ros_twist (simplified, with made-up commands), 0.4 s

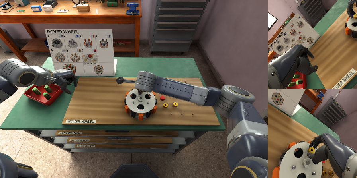R 517 -35 97, 0 1 -100, 99 -12 0, 17, tips 17 31 124, 24 63 125, 6 63 125, -10 43 56, -22 42 51. L 474 297 174, 0 0 -100, -96 26 0, 17, tips 15 -25 124, 15 -69 126, 6 -43 74, -10 -40 66, -21 -39 59. Base. Head 0 52. Camera 108 2 638, 61 0 -79, 0 -100 0

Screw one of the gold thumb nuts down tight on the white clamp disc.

right_twist: {linear: {x: -0.002, y: -0.001, z: 0.001}, angular: {x: 0.00, y: 0.00, z: -1.10}}
right_gripper: {position: 0.005}
right_thumb: {thumb_x: -0.001, thumb_y: -0.052, thumb_z: 0.018}
right_index: {index_x: 0.004, index_y: 0.023, index_z: 0.006}
right_middle: {middle_x: 0.001, middle_y: 0.030, middle_z: 0.011}
right_ring: {ring_x: 0.000, ring_y: 0.000, ring_z: 0.000}
right_little: {little_x: 0.000, little_y: 0.000, little_z: 0.000}
left_twist: {linear: {x: 0.001, y: 0.002, z: -0.001}, angular: {x: 0.00, y: 0.00, z: 0.00}}
left_gripper: {position: 0.017}
left_thumb: {thumb_x: 0.000, thumb_y: 0.000, thumb_z: 0.000}
left_index: {index_x: 0.000, index_y: 0.000, index_z: 0.000}
left_middle: {middle_x: 0.000, middle_y: 0.000, middle_z: 0.000}
left_ring: {ring_x: 0.000, ring_y: 0.000, ring_z: 0.000}
left_little: {little_x: 0.000, little_y: 0.000, little_z: 0.000}
cmd_vel: {linear: {x: 0.000, y: 0.000}, angular: {z: 0.000}}
head: {pan: 0.00, tilt: 0.00}
